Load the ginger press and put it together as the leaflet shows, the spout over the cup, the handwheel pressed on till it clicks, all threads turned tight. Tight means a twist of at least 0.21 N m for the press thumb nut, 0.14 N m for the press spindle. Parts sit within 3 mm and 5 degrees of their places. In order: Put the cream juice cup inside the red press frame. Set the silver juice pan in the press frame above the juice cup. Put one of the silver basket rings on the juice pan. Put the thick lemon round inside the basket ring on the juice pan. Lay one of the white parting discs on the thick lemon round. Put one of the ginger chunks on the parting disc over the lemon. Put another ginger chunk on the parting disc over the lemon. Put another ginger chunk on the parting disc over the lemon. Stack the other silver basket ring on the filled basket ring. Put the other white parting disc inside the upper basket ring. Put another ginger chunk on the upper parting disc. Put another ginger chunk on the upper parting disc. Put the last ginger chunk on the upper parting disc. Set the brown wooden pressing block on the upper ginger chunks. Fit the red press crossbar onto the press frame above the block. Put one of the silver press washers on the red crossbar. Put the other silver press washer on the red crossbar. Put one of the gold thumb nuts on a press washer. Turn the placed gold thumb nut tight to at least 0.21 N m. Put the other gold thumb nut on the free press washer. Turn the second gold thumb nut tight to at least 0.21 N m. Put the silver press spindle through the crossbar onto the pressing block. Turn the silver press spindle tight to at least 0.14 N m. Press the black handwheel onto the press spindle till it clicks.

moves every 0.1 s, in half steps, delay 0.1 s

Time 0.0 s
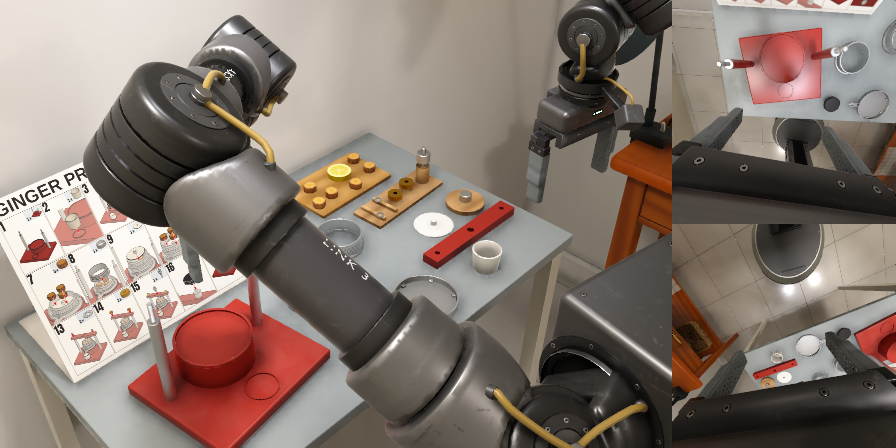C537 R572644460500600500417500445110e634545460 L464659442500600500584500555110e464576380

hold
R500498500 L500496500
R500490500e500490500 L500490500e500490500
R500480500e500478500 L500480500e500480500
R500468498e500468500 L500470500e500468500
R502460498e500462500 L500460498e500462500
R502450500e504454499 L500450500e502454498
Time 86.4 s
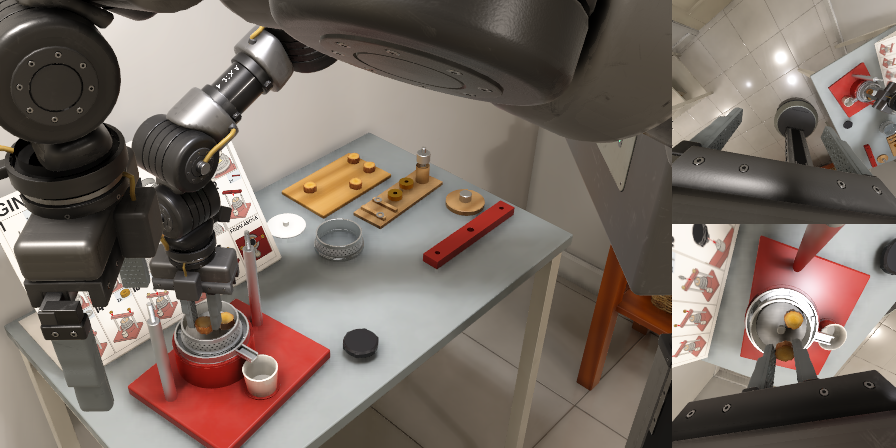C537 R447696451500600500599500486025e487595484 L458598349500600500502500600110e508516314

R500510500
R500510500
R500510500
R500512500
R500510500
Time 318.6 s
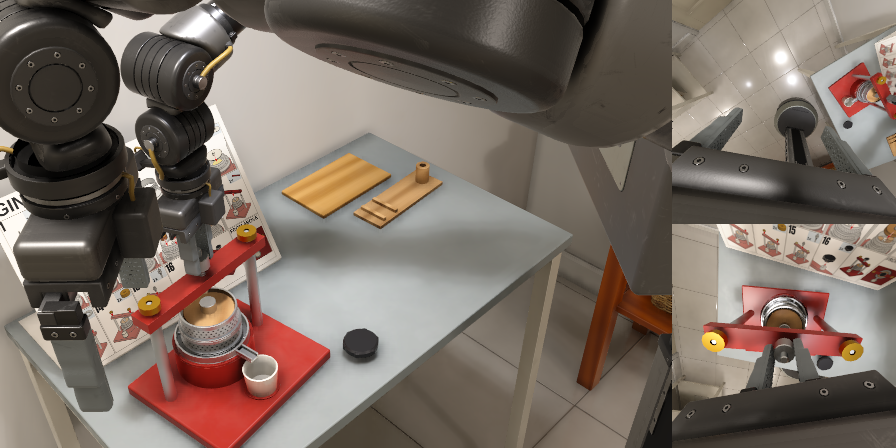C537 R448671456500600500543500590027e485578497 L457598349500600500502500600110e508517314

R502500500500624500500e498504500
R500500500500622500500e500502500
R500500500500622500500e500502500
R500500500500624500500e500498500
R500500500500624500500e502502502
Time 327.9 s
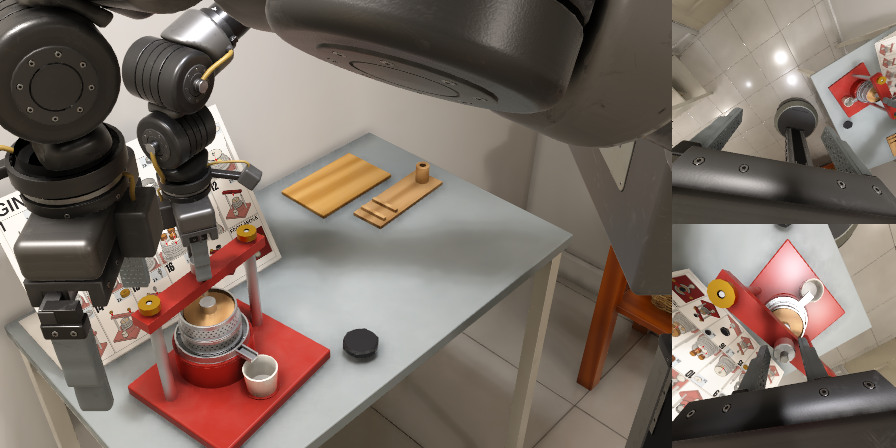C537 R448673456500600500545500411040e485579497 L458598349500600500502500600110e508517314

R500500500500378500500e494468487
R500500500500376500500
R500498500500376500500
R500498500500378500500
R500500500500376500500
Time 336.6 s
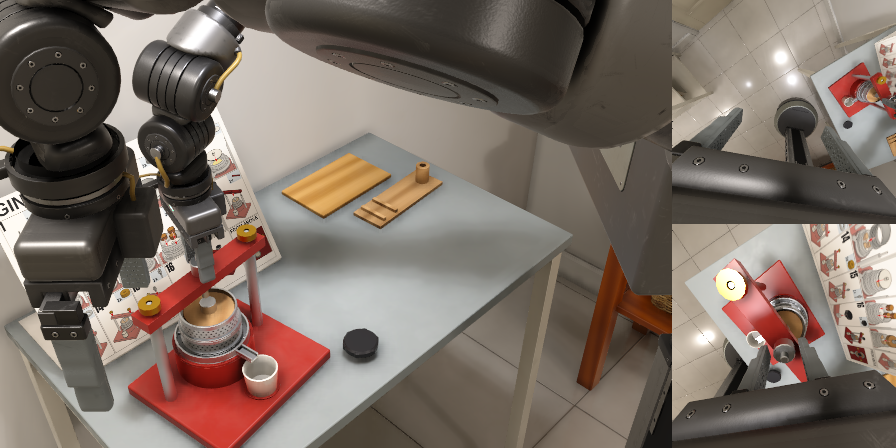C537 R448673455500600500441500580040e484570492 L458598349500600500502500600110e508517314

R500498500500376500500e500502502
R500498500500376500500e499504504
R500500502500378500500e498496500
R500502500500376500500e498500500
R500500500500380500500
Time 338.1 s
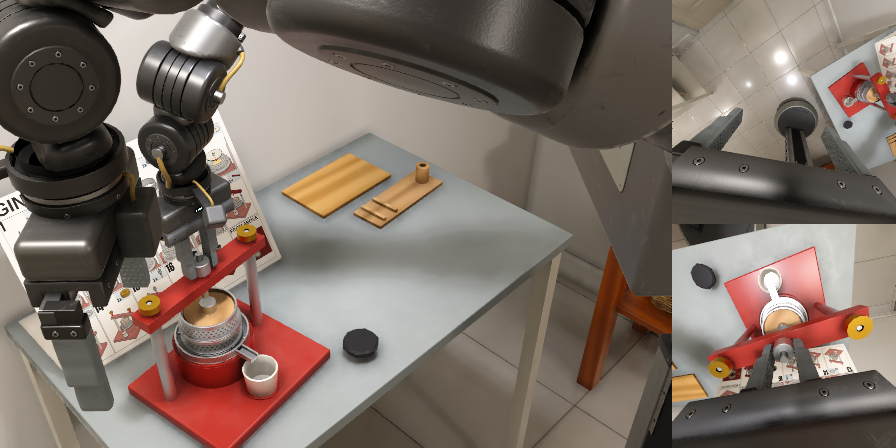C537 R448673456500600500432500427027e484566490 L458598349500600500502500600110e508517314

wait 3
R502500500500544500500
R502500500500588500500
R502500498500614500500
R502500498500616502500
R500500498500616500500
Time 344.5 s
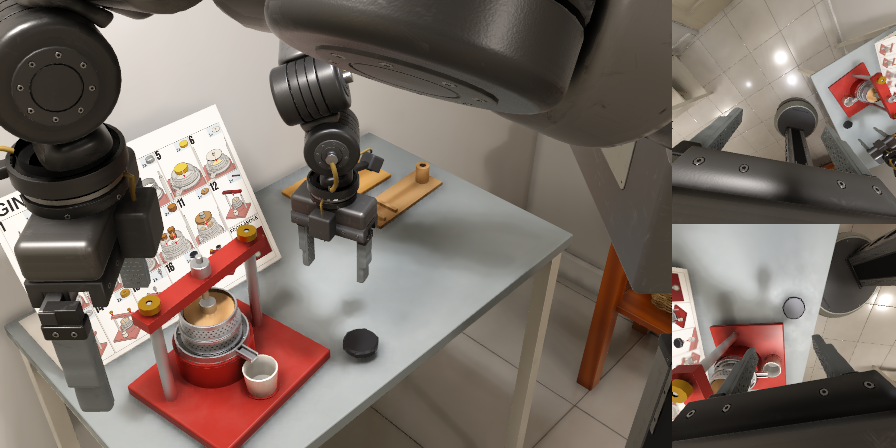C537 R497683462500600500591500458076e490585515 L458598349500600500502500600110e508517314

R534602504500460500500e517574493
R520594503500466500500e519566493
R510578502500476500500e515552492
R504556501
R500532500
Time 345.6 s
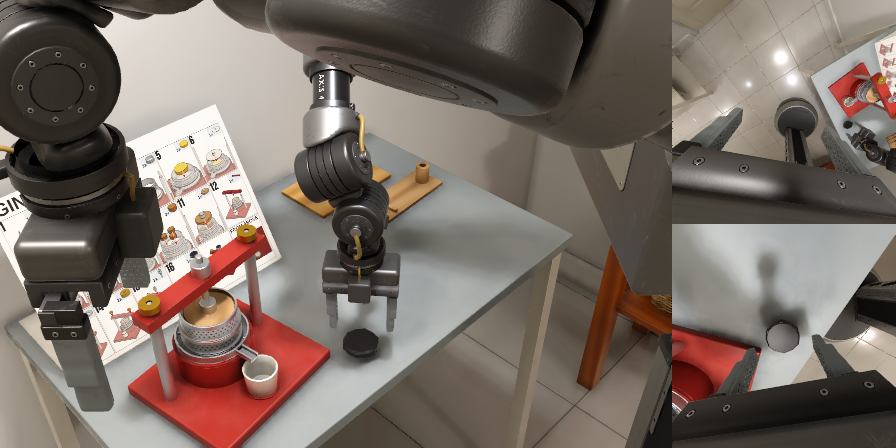C537 R504710463500600500599500488076e495604512 L458598349500600500502500600110e508517314

R498548500
R500552500
R500546500498500502500
R500534500
R500518500
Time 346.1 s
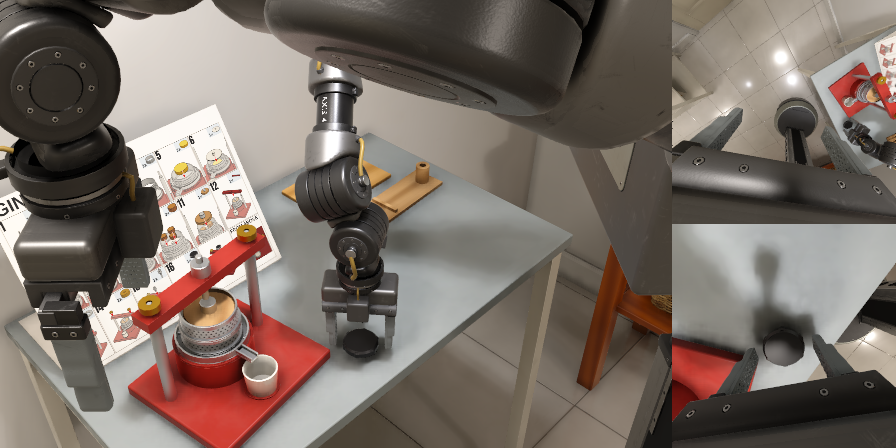C537 R504721463500600500599500488076e498611511 L457598349500600500502500600110e508517314

hold
hold
R500500500500500500467
hold
hold
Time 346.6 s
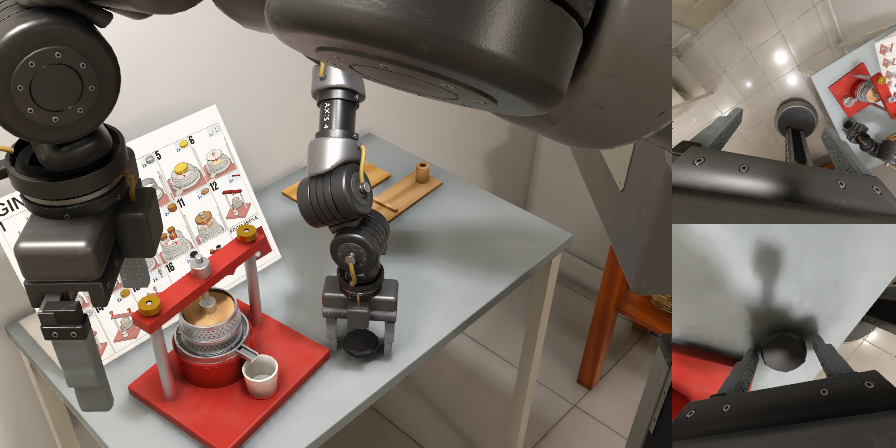C537 R504723463500600499599500488068e499613511 L458598349500600500502500600110e508517314

hold
hold
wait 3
R500482500
R498460500e486472502
R484436497
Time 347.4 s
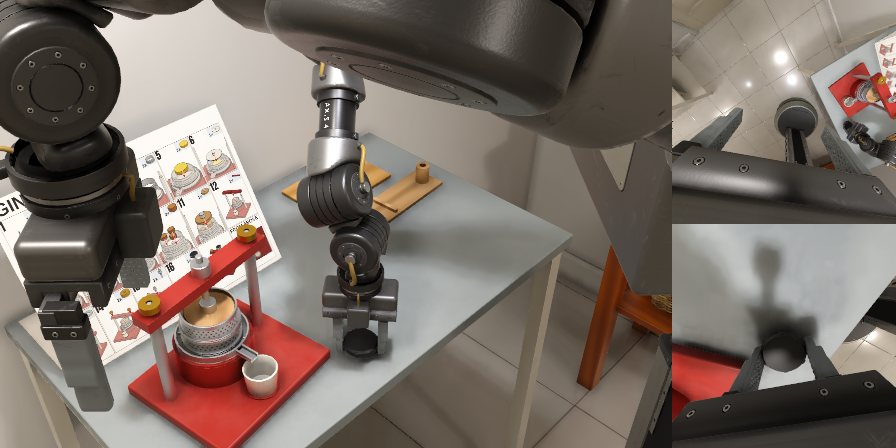C537 R504722463500600499599500488055e499613511 L458598349500600500502500600110e508517314

R472420495502500498500
R455408492
R446406493
R439406492e474420500
R437404491e476418496
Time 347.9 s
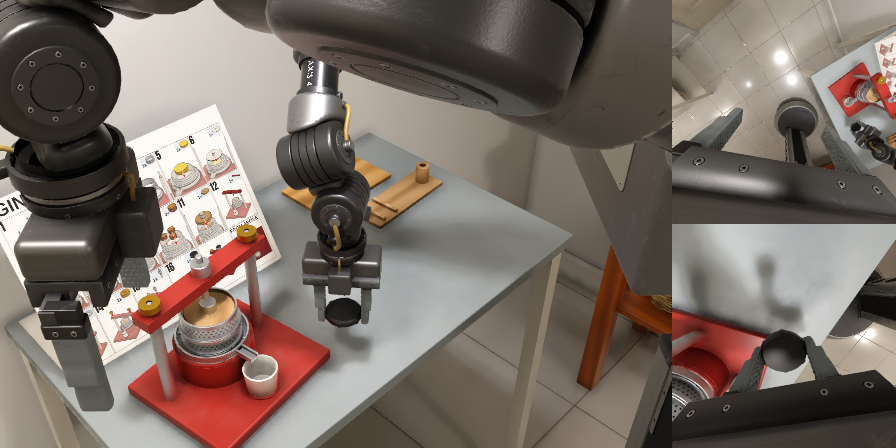C537 R496703462500600500599500488055e493598512 L458598349500600500502500600110e508517314

R435404491e480420497
R435408491500502500500e485426495
R431410490e487428494
R427414490e490432490
R422416491e491438484
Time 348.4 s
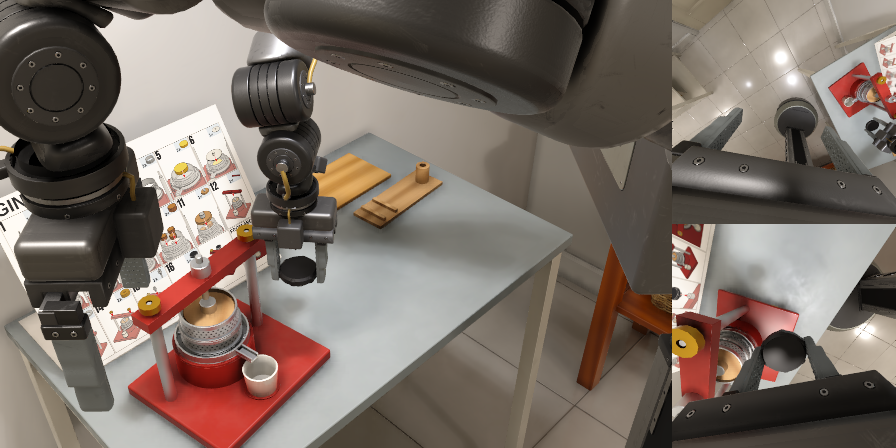C537 R480680460500600500599500487055e488579511 L458598349500600500502500600110e508517314

R419420488e490438476
R415424488
R413430487
R419442488
R427454490
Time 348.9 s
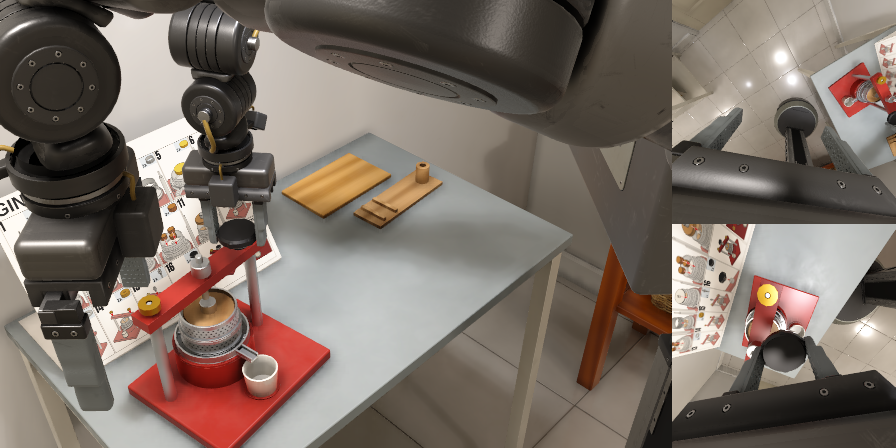C537 R460661457500600500599500487055e486565505 L458598349500600500502500600110e508517314

R448476493
R468494497
R484504499
hold
hold
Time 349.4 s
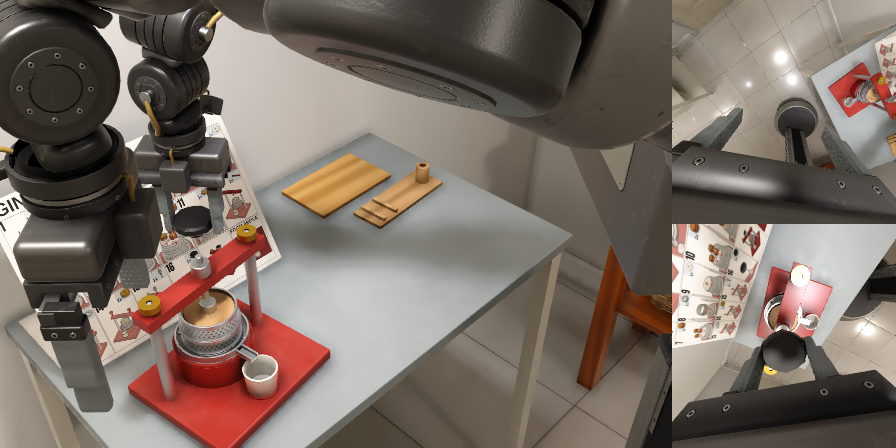C537 R448655455500600500599500487055e485563498 L457598349500600500502500600110e508517314

hold
hold
R500504500
R500508500
R500512500
R500512500
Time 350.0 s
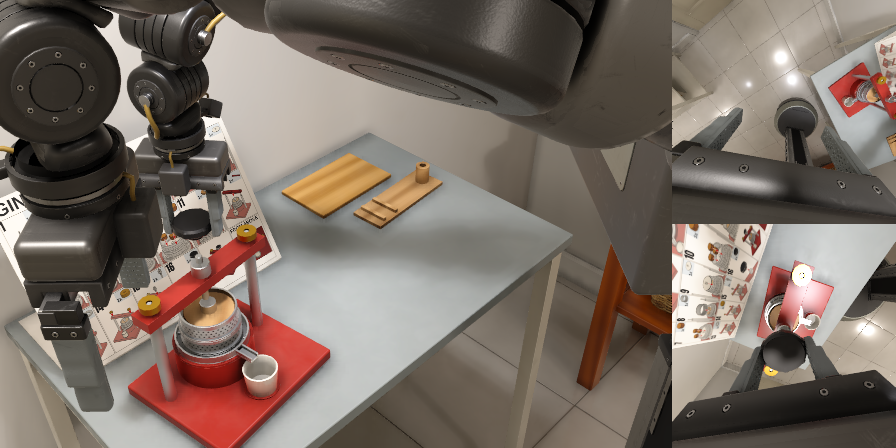C537 R448656455500600500599500487055e485563498 L458598349500600500502500600110e508517314

R500512500
R500512500
R500512500
R500512500
R500512500
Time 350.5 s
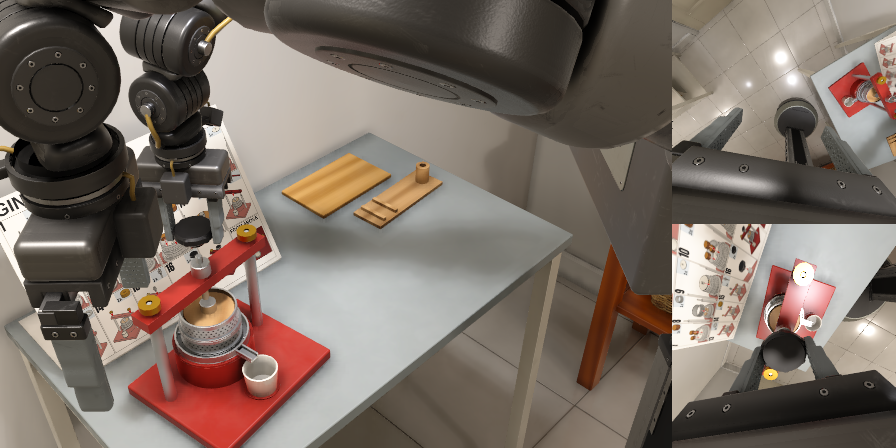C537 R448660455500600500599500487055e485565497 L458598349500600500502500600110e508517314

R500512500
R500512500
R500512500
R500510500
R502512500
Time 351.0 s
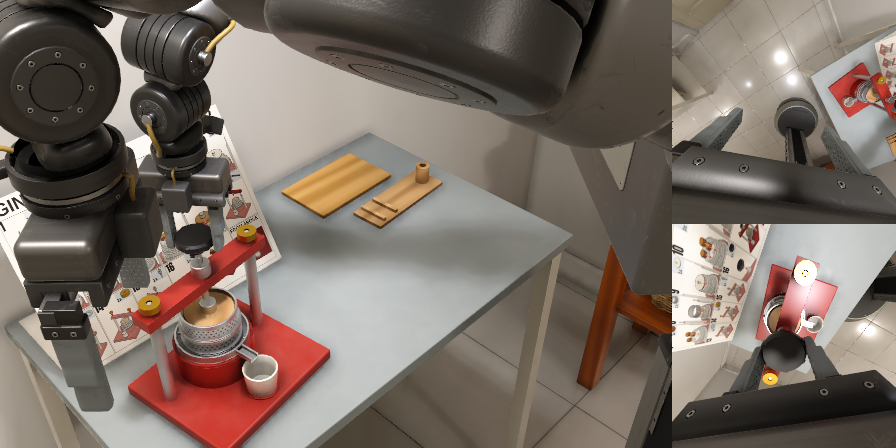C537 R448663455500600500599500487055e484568497 L458598349500600500502500600110e508517314

R502512500
R502512500
R500512500
R500512500
R500512500
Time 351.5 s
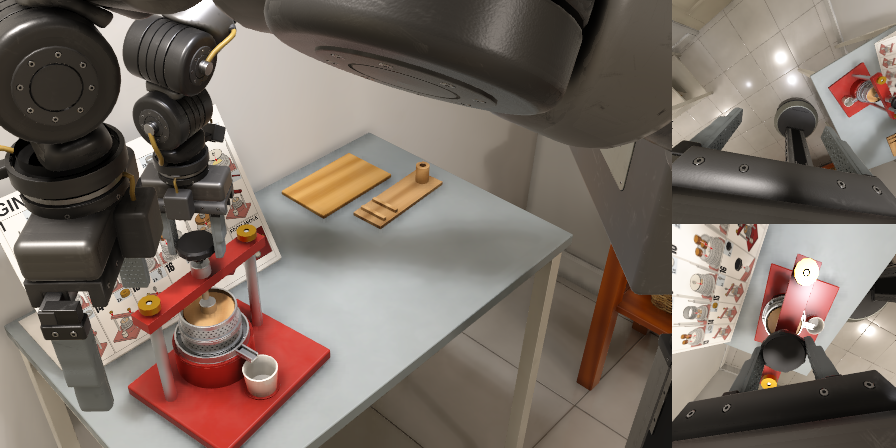C537 R448666455500600500599500487055e484570497 L458598349500600500502500600110e508517314

R500510500
R500506500
hold
hold
R500504500
R500508500
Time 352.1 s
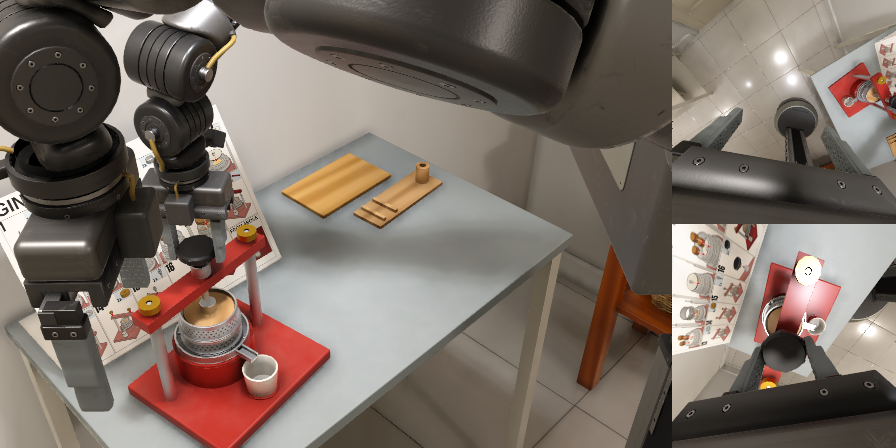C537 R448668455500600500599500487055e484571496 L458598349500600500502500600110e508517314

R500510500
R500514502
R500518502
R500520502
hold
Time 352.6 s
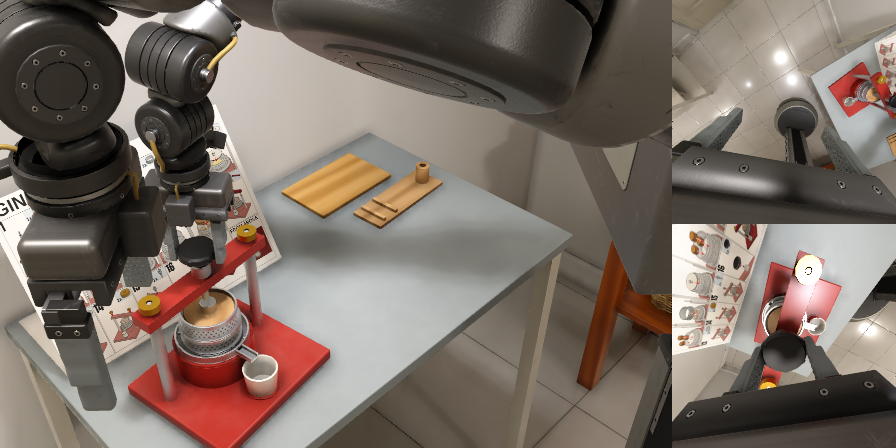C537 R448668455499600500599500487055e484572496 L458598349500600500502500600110e508517314

hold
R500520502
hold
hold
R500512502
R500504502
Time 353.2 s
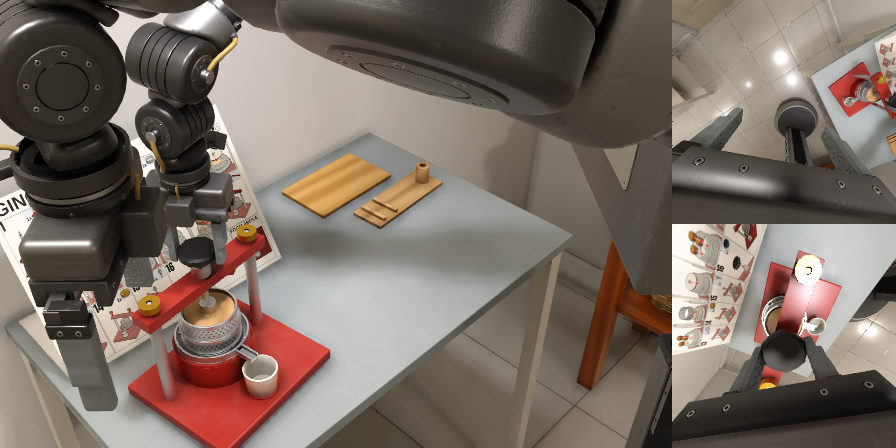C537 R448668455500600500599500487055e484572496 L458598349500600500502500600110e508517314

R500500502
R500494502
hold
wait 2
R502498500500500500500
hold
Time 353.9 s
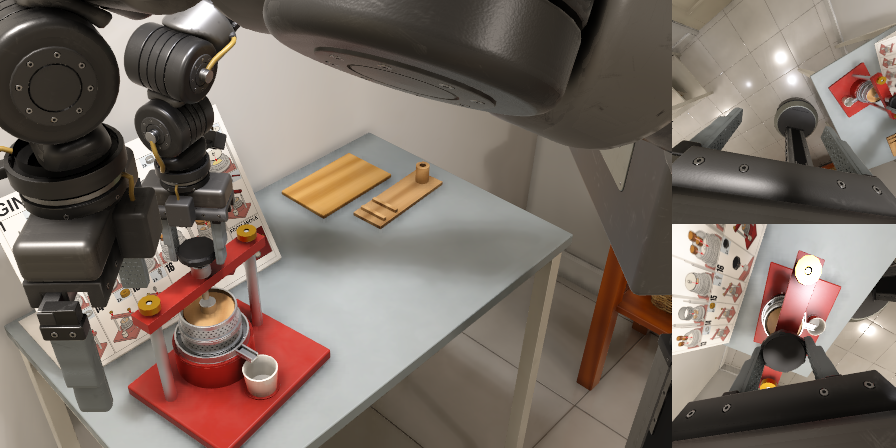C537 R448668455500600500599500487055e484572497 L457598349500600500502500600110e508517314

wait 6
R502500500500500500518
hold
hold
hold
R500494500
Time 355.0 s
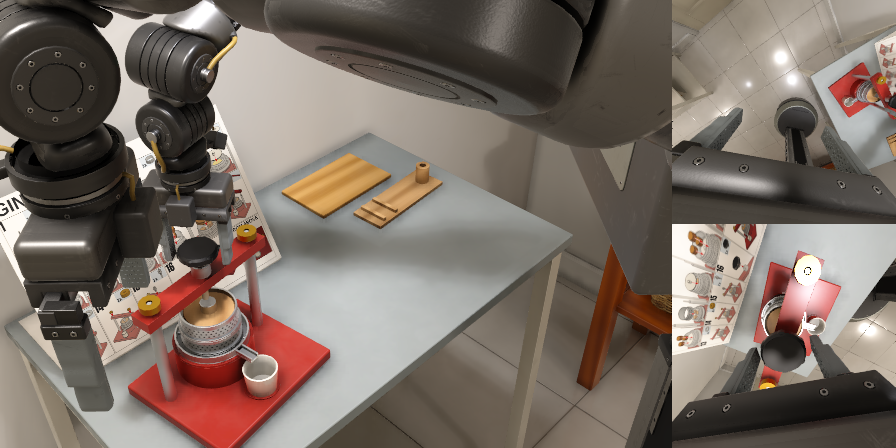C537 R448668455500600500599500487073e484572497 L458598349500600500502500600110e508517314

R498476500
R500450502
R505426507
R515410517e507436528
R534412536e516420549
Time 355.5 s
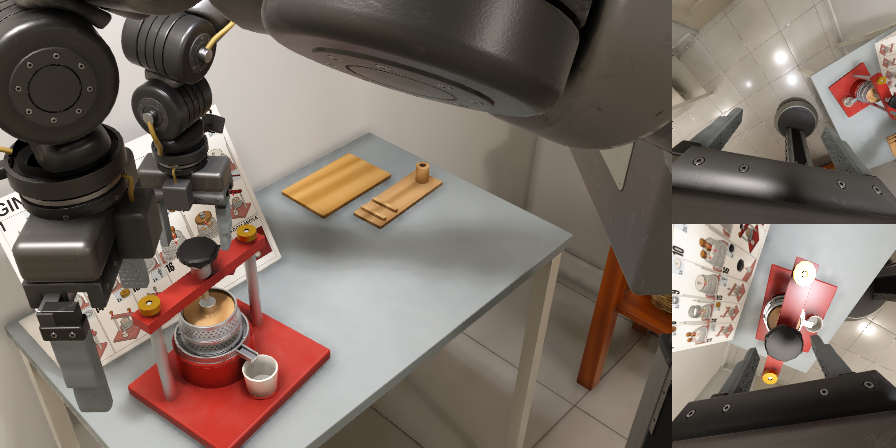C537 R448660456500600500599500487073e485567499 L457599349500600500502500600110e508517314

R555428560e526428575
R570454577e533452593
R579478586500500498500
R580494591
R582500591
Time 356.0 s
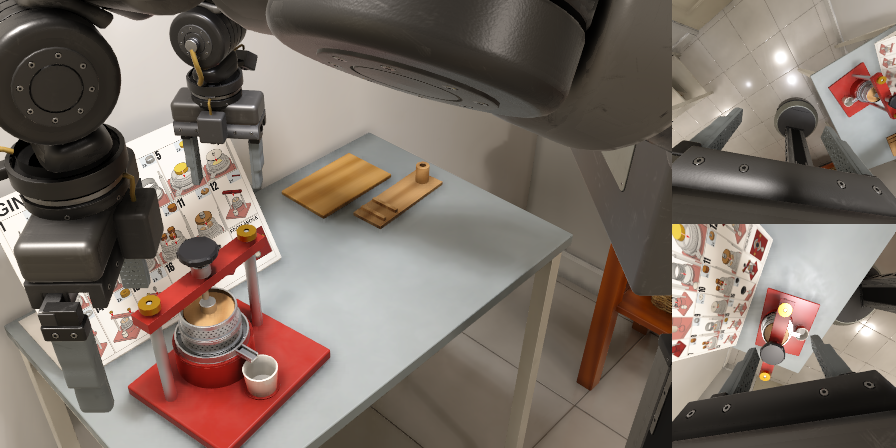C537 R461645470499600500599501487073e491552518 L458598349500600500502500600110e508517314

R582502589
R583502587
R583504587
R581512585e568506587
R572530577
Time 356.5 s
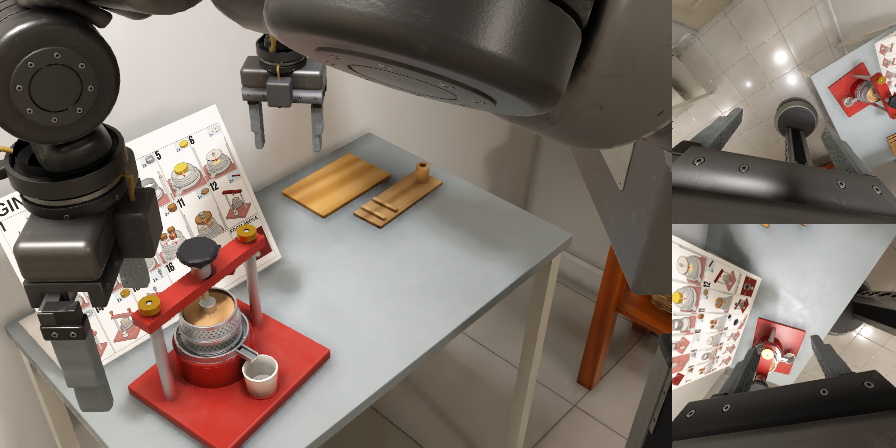C537 R481645491500600500599500487073e505553542 L458598349500600500502500600110e508517314

R556546562
R536554539
R517548519
R503528505
R500510500
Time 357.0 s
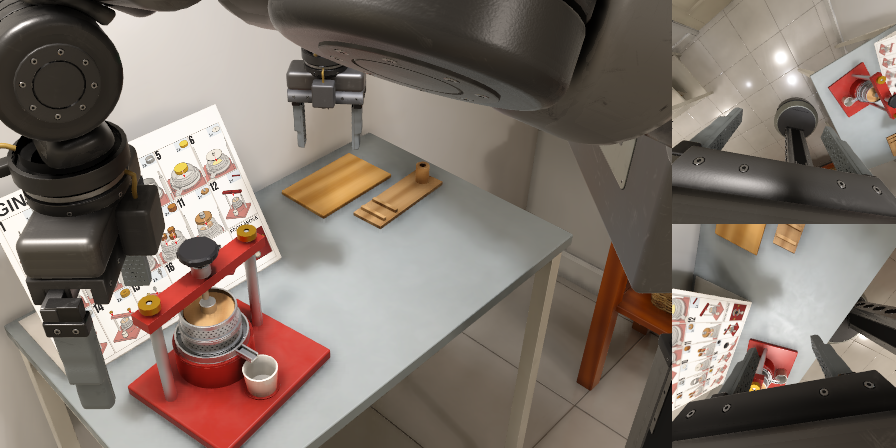C537 R493655505500600500599500487073e516560554 L458598349500600500502500600110e508517314

hold
hold
hold
R500500500
hold
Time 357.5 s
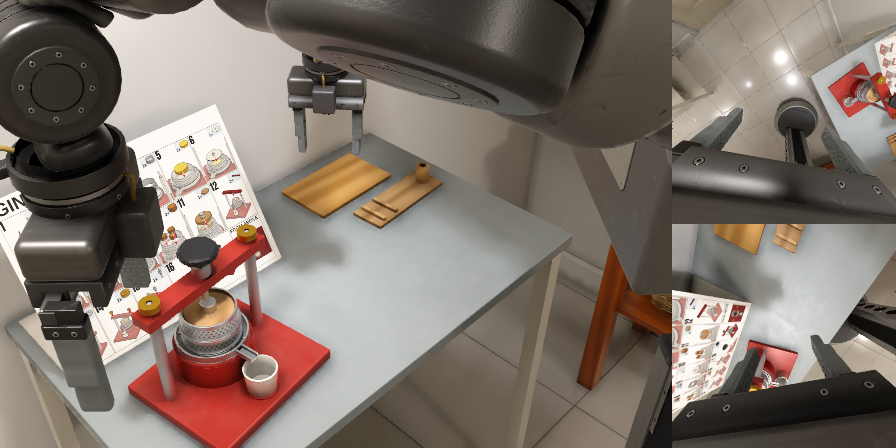C537 R493656505500600500599500487073e516561554 L458598349500600500502500600110e508517314

hold
hold
hold
hold
hold
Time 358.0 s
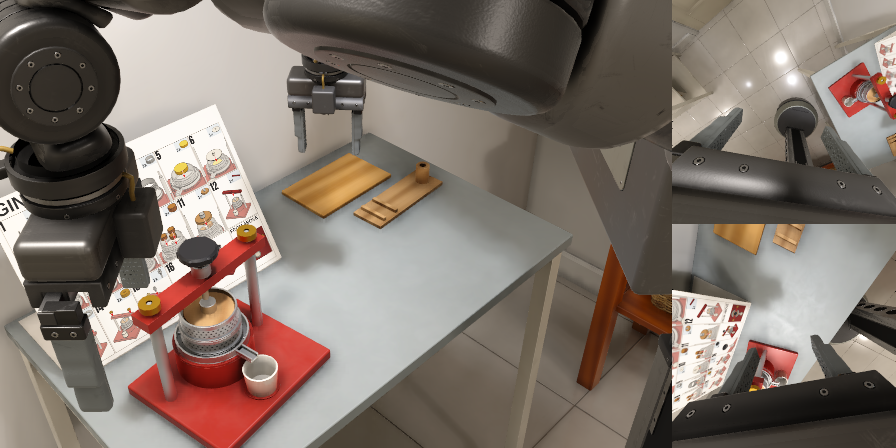C537 R493656505500600500599500487073e516561554 L458598349500600500502500600110e508517314

hold
hold
hold
hold
hold
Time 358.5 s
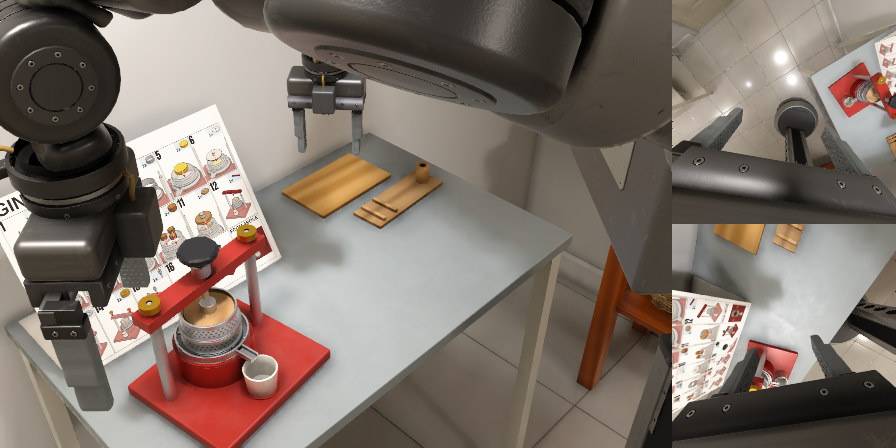C537 R493656505500600500599500487073e516561554 L458598349500600500502500600110e508517314

done
